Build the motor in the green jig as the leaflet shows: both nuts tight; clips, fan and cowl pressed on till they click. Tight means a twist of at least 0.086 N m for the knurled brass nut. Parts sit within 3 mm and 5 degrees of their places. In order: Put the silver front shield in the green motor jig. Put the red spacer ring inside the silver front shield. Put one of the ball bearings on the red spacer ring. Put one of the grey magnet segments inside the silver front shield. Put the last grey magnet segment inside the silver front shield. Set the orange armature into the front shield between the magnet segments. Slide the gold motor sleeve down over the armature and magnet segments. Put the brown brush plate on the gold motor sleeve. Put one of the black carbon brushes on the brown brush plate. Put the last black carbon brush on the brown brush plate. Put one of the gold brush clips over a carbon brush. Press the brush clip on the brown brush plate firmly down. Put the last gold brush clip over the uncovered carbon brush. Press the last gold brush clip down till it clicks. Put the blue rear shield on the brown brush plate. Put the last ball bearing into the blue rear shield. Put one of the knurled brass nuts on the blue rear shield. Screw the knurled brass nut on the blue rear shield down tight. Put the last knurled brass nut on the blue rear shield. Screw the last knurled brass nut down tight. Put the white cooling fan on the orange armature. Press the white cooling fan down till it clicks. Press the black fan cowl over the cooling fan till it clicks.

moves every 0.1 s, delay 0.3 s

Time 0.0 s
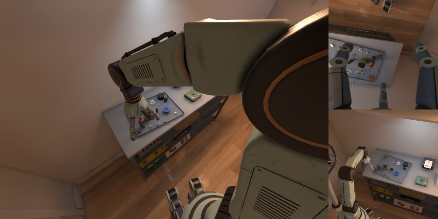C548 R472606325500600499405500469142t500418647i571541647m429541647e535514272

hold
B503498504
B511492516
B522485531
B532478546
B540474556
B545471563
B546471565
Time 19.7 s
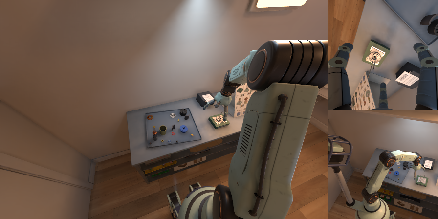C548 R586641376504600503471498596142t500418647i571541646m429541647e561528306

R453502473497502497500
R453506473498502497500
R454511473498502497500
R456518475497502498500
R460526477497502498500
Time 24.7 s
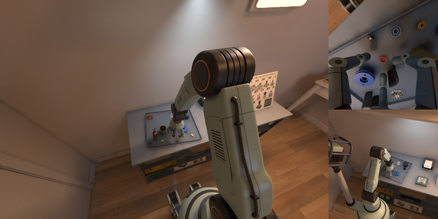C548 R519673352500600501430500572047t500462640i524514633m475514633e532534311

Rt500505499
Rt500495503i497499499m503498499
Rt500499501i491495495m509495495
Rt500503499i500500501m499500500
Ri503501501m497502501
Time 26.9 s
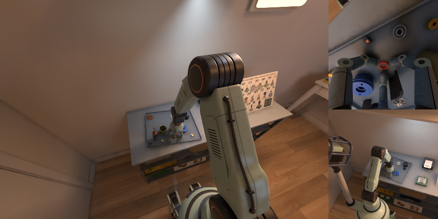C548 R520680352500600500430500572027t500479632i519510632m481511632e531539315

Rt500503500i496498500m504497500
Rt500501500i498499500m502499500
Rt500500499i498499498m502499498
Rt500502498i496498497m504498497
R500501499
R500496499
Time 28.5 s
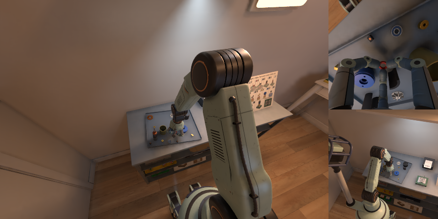C548 R520674352500600500430500572016t500484632i514508631m486508632e532535311

R525454508499506500500
R534460511500507499500
R542468513500507499500
R547475515500507500500
R550483517499507500500
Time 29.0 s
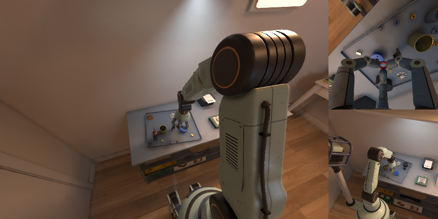C548 R528653355500600500438500578016t500484632i514508631m486508632e538525300

R552489517499507499500
R553495517500507499500
R553498517500507499500
R554499517500507499500
R553500517500507499500
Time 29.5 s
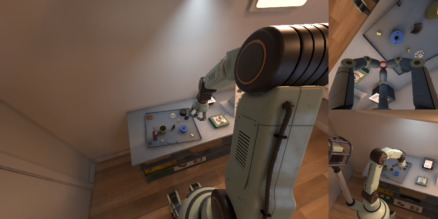C548 R554642364499600500449500586016t500484632i514508631m486508632e548522298

R553500517500507499500
R554500517500507499500
R554500517501507499500
R552502516501506499500
R541510513500505499500
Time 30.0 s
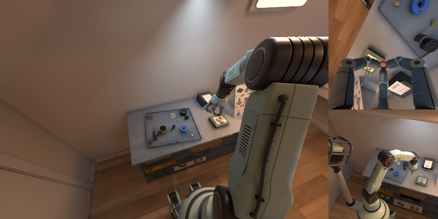C548 R583642373499600499461500592016t500484632i514508632m486508632e560528305

R528519509500504499500
R514527505
R504532502i498498499m503498498
R500534500
R499534500
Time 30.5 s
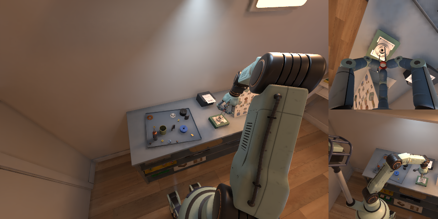C548 R605647381500600499470501595016t500484632i514508632m486508632e572538314

R499530500
R500523500
R500513500
R500504500
hold
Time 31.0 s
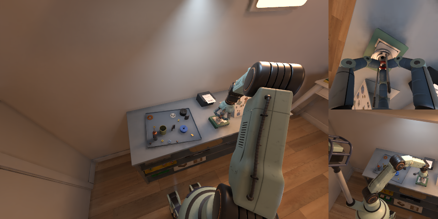C548 R605665381500600499470501595016t500484632i514507632m487508632e575546320

hold
R501501499
R501503498
R501504499
R500504500
R500503500
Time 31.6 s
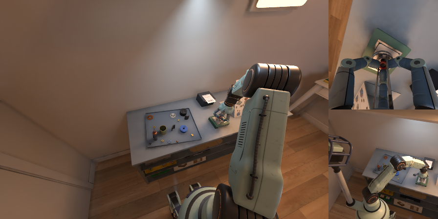C548 R605667381500600500469500595016t500484632i514507632m487508632e576548321

R500503500
hold
R500501500
hold
hold
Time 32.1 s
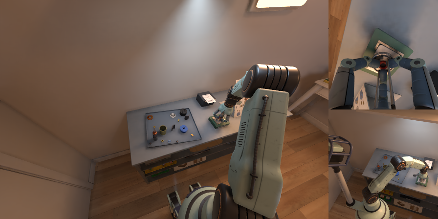C548 R606669381500600500470500595016t500484632i514507632m487508632e576549322

Rt500501499i499499499m501499499
Rt500499500i499500500m501500500
Rt500498500i502501500m498501500
Rt500496500i504502500m496502500
hold
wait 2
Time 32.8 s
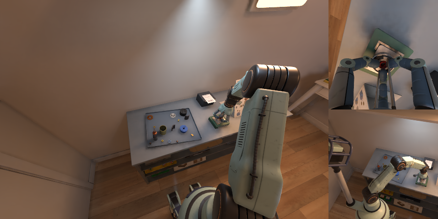C548 R606669381500600500470500595018t500482632i515508632m486508632e576549322

Ri501501500m499501500
Rt500499501m499501501
Ri501501501
R500500500
R499499502
R499494502
R500487501
R500477500
R500468500
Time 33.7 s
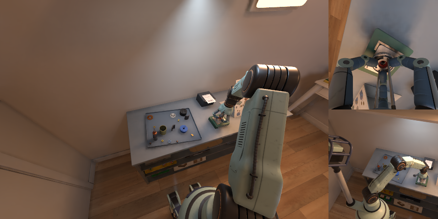C548 R605669381500600500470500595027t500478632i519510633m482510633e576549322

R500462500
R500461500
R500466500
R500473500
R500484500
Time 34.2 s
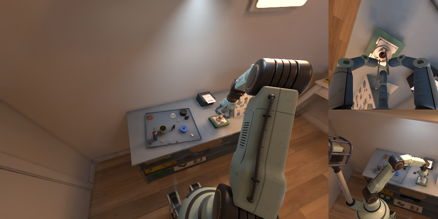C548 R605655381500600500470500595027t500478633i519510633m482510633e574542317

R500494500
hold
R500500500
hold
R496500499t500489500i510506501m490506501
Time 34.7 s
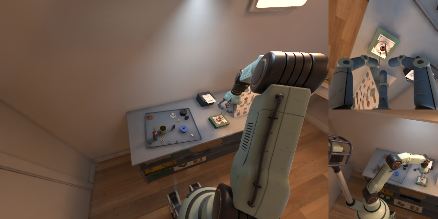C548 R605643381500600500470500595027t500478633i519510633m482510633e572537313

R487500497t500486507i517510512m483510512
R474500494501499500500t500469514i525515513m474515513
R461500491502498501500t500465512i531518510m468518510
R453499489503498501500t500463507i535521504m464521504
R450500488503498501500t500474501i524514501m476514501
R449500487502498501500t500483499i515509499m485509499
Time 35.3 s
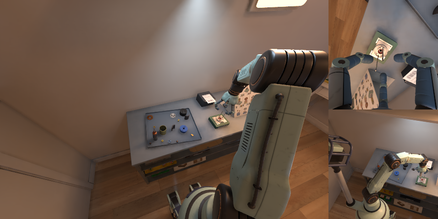C548 R599643380500600500469500595062t500462641i535520643m466520643e569535311

R450500488502498502500
R450500488502498502500t500495499
R451500488502498502500t500497500
R450500488502498502500t500499500
R450500488502498502500
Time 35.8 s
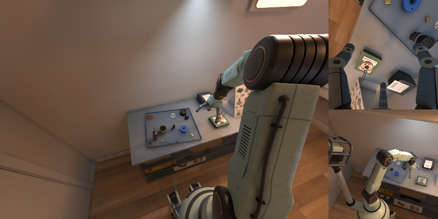C548 R573643373499600505465494594142t500420647i570541647m429541647e557526303

R449500488503498501500
R450500488503498501500
R449500488502498502500
R450500488502498502500
R450502488502498502500
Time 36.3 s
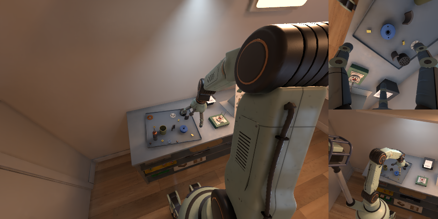C548 R546643366497599510462489592142t500418647i571541647m429541647e547521296

R451506488502498502500
R452511489502498502500
R453518489502498502500
R460528491502498502500
R471537493503498502500
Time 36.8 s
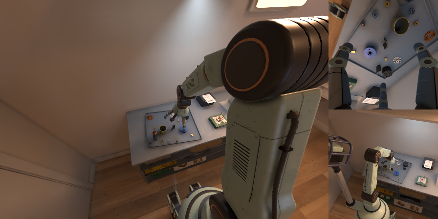C548 R519644359495599514459485590142t500418647i571541647m429541647e538520292

R482537496502498502500
R492529498
R499519499501499501500
R501508500
hold
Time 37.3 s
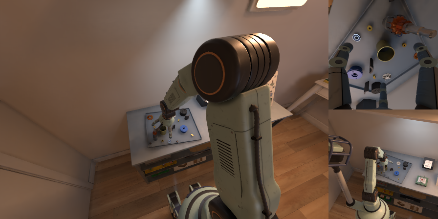C548 R500659355492598518457480588142t500418647i571541647m429541647e528526299

hold
hold
R500508499
R501515499
R501515499
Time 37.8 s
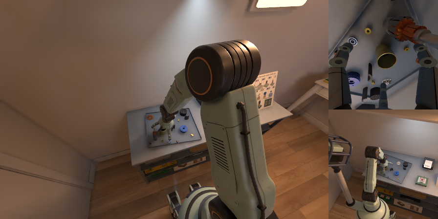C548 R500664355491598519456479587142t500418647i571541647m429541647e527529302

R500512500
hold
R500503500
R501502503
R502502507
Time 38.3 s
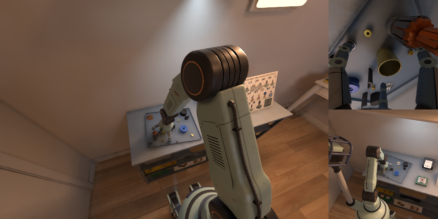C548 R500670354491598518456480588142t500417646i571541647m429541647e525532306

R503502510
R503501512t500503501
R503501511
R503501511t500504502
R502501511t500504502
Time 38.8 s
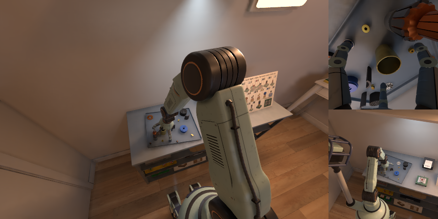C548 R501670357491598518456480588142t500415645i571541647m429541647e525533307

R502500510t500505502
R501494507
R500488503t500505502
R500484500t500499500
R500485499t500498499
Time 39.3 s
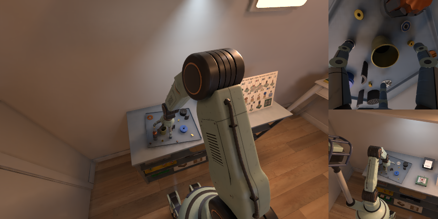C548 R502670362491598518456480588142t500418647i571541647m429541647e526535309

R500491500
Rt500499499
hold
hold
R500491500499497500500t500505500i495497500m505497500
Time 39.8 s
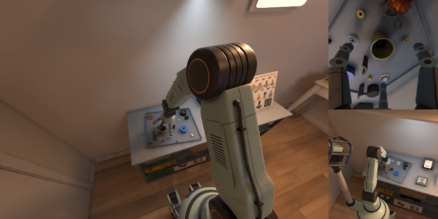C548 R502664363491598519456479587142t500419647i571541647m429541647e528531305

R501482500498494499500t500512500i490494500m511494500
R502470498498489498500t500512500i490494500m510494500
R502462496497485498500t500509500i491495500m509495500
R504458491496483498500t500506500i491495500m509495500
R507461485496483497500t500505500i491495500m509494500
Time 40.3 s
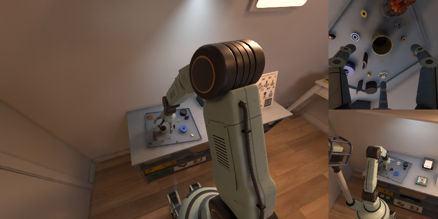C548 R502659363491598516450481585130t500427647i563537647m437537647e529529303

R511474475496483497500t500505500i491495500m509495500
R514491467496483497500t500506500i491495500m509495500
R513514471497483496500t500507500i491494500m509495500
R510532478497483496500t500508500i490494500m510494500
R505542487497483496500t500508500i490494497m510494497
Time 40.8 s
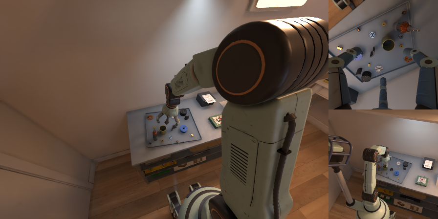C548 R506640354491599508426488566103t500437647i550529647m450529647e535520291

R503545492497483496500t500508500i490494493m510494493
R502544495498483496500t500508500i490494489m510494489
R501542497499484496500t500510498i490494489m510494489
R500534499500490497500t500512492i490495492m509495492
R500523500500496499500t500512489i491495496m509495496
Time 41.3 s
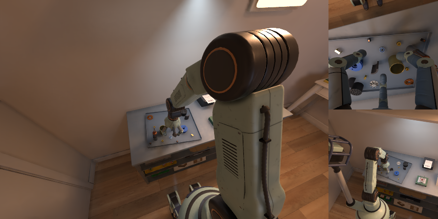C548 R510659344497600501408497539070t500450647i534520642m466520642e533524297

R500512500t500512489i496498499m504498499
R500504500t500510493i496498500m504498500
Rt500508497
Rt500506499
Rt500499501i499499499m501499499
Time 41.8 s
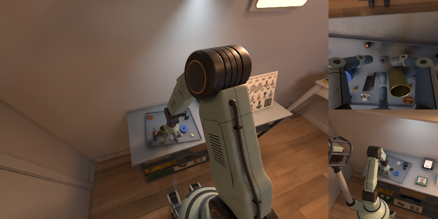C548 R511673344500600500404500527040t500468635i522513633m478513633e527533307

Rt500497500i493496496m507496496
Rt500502499i500499500m500499500
Ri501501501m499501501
Rm497502502
Rt500502500
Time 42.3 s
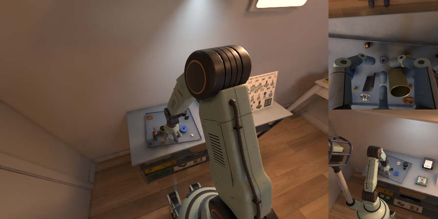C548 R511673344500600500404500527030t500472633i517510631m482510631e527533307

hold
R500501500
R500507501
R499514501
R499516501
R500512500
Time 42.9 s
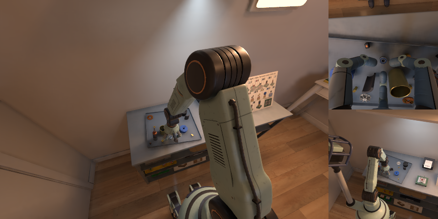C548 R510673344500600500404500527030t500477633i520512633m480512633e527533307

R501507500
hold
R500500500
hold
Rt500505500i496497500m504497500
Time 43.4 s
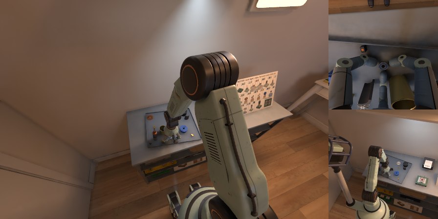C548 R510679344500600500404500527030t500477633i520512633m480512633e526537311

hold
Rt500505500i496497500m505497500
Rt500504500i496497500m505498500
Rt500503500m504498500
Rt500500499i497498498m503498498
Rt500505495i490495492m509494492
Rt500510492i485492487m515491487
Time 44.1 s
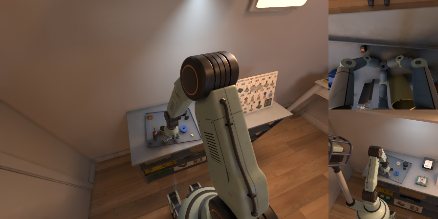C548 R510679344500600500404500527019t500482633i515509633m485509633e526537311

Rt500507496i490494493m510494493
Rt500508495i489494492m511494492
hold
Rt500509494i488493491m512493491
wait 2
R500500500t500508495i488493492
R500496500
R500491500
R500487500i489493492m511493492
R500488500
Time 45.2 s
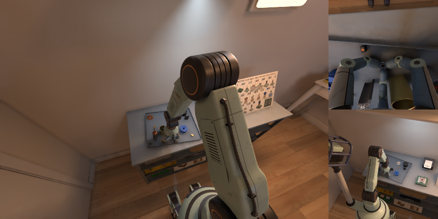C548 R510679344500600500404500527016t500483631i514508632m486508632e526537311

R500492500
hold
Ri490494492
hold
R500499500t500507495m510494492
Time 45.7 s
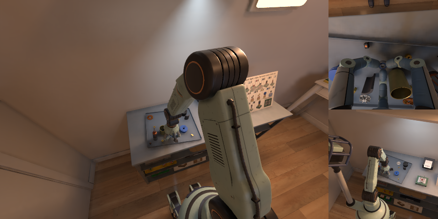C548 R510674344500600500404500527016t500483632i514508632m486508632e527533308

R500490500m510494493
R502479501
R508466503
R515456505
R524454508
R533460512500499500500
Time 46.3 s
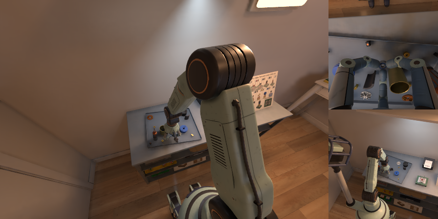C548 R511669344500600500404500527016t500483632i514508632m486507632e528531305

R541468515
R546475516499499499500
R549482517
R551488518500499499500
R553493519
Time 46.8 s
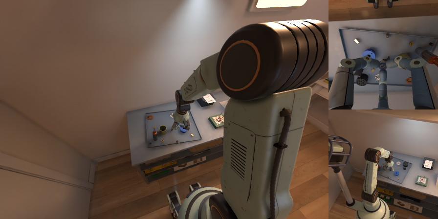C548 R525647350499600500403499526016t500483632i514508632m486507632e539520293

R553497519
R552499518500499499500
R552500518
R552501518
R552500519
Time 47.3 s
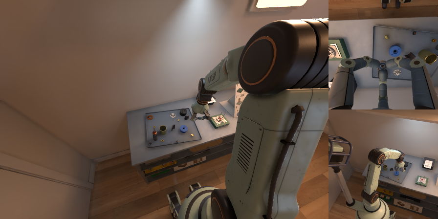C548 R553641360499600500403499524016t500483632i514507632m486508632e549520295

R553500519500499499500t500508495i490493492m510493492
R552501518
R552501518
R551501518
R541509514500499499500
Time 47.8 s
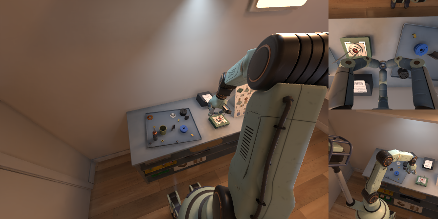C548 R581641370499600500403499523016t500483632i514507632m486508632e560527304

R528519510
R514527505
R504532502
R500534500
R499533500
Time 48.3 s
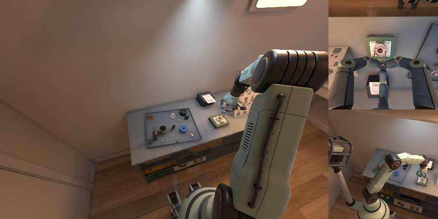C548 R604645379499600499402500522016t500483632i514507632m486507632e572537313

R499530500
R499525500
R500514500
hold
Ri491493493m509492493
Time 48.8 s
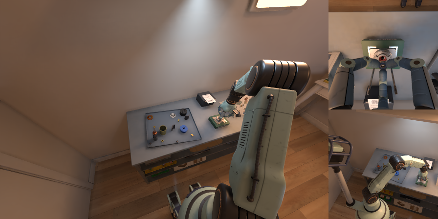C548 R606662379500600499402500522016t500483632i514507632m486507632e575545319

hold
R500500500
R500502501
R499503503
R499504502
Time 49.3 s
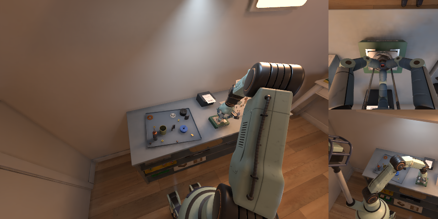C548 R606666379500600500402500522016t500483632i514507632m486507632e576547320

R500505501
R500505500
R500505500
hold
R500502500
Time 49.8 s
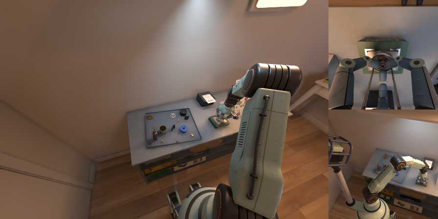C548 R605668380500600500402500522016t500483632i514507632m486507632e576548321

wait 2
Rt500506496i493494495m507494495
Rt500502498i497498498m503498498
Rt500499500i501500500m499500500
Rt500497500i503502500m497502500
Rt500496500i504502500m496502500
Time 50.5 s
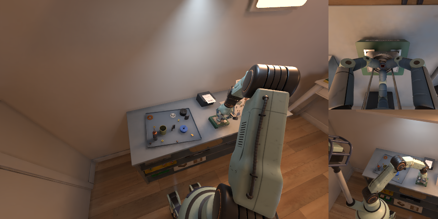C548 R605669380500600500402500522016t500483632i514507632m486507632e576549322

Ri504503500m496503500
Rt500499501i502502501
Ri501502501m499502501
Ri501501501
hold
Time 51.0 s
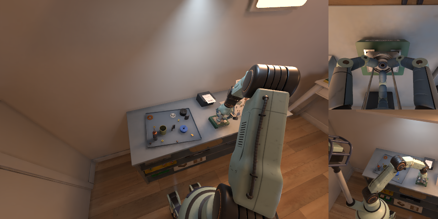C548 R605669380500600500402500522025t500479632i517509631m482509632e576549322

hold
R500500499t500499500
R501498498
R501492498
R500484499
R500473499
R500465500
R500461500
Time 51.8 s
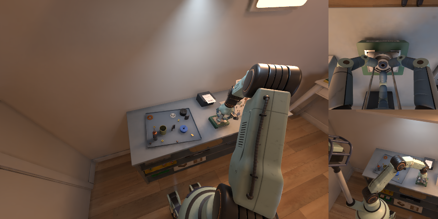C548 R606668379500600500402500522027t500478633i518510632m481511633e576548321

R500462500
R500468500
R500477500
R500487500
hold
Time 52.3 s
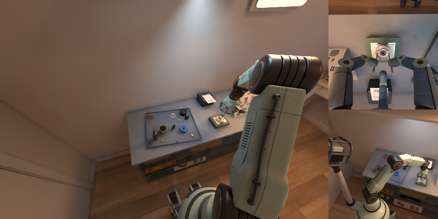C548 R606649379500600500402500522027t500478633i518510632m481511633e573539314

hold
hold
hold
Rt500495505i505503505m495503505
Rt500479513i521512514m480512514
Rt500459515i535520515m466520515
